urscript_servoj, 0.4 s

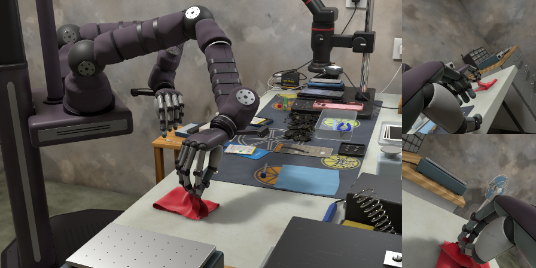R joints 12 63 -71 94 -28 44 126, 192 -793 53, -39 -29 -87, -77 -41 49, 0, tips 14 34 140, 22 44 142, 4 44 141, -13 42 136, -28 44 120. L joints -8 90 64 106 24 -12 -107, 225 -434 74, -17 -65 -74, 9 74 -67, 30, tips 15 -20 140, 21 -65 141, 4 -65 141, -13 -65 136, -27 -68 121. Torso joints 428. Camera -153 -1778 564, 32 88 -34, 94 -35 -3
servoj([0.2110, 1.1021, -1.2410, 1.6467, -0.4946, 0.7709, 2.1931]) # right
rq_move(255) # right
set_thumb([0.014, 0.034, 0.140]) # right
set_index([0.022, 0.044, 0.142]) # right
set_middle([0.004, 0.044, 0.141]) # right
set_ring([-0.013, 0.042, 0.136]) # right
set_little([-0.028, 0.044, 0.120]) # right
servoj([-0.1347, 1.5657, 1.1244, 1.8423, 0.4122, -0.2155, -1.8646]) # left
rq_move(189) # left
set_thumb([0.015, -0.020, 0.140]) # left
set_index([0.021, -0.065, 0.141]) # left
set_middle([0.004, -0.065, 0.141]) # left
set_ring([-0.013, -0.065, 0.136]) # left
set_little([-0.027, -0.068, 0.121]) # left
set_torso([0.428])

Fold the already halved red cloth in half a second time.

servoj([0.2194, 1.1555, -1.2355, 1.6180, -0.4957, 0.7978, 2.2257]) # right
set_thumb([0.016, 0.052, 0.134]) # right
set_index([0.019, 0.033, 0.137]) # right
set_middle([0.004, 0.039, 0.138]) # right
set_thumb([0.015, -0.021, 0.140]) # left
